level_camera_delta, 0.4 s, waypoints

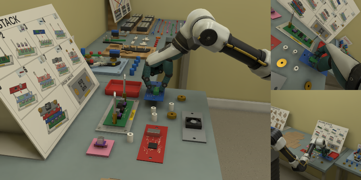R 74 325 775, -1 100 4, -99 -2 15, 11, tips 15 34 124, 24 60 125, 7 60 126, -10 42 56, -22 41 51. Base. Camera 372, 1 40 92, 100 -3 0

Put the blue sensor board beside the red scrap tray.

R500526501500500500489t502517494i499492497m500491496r500500501l500500500 B500500500
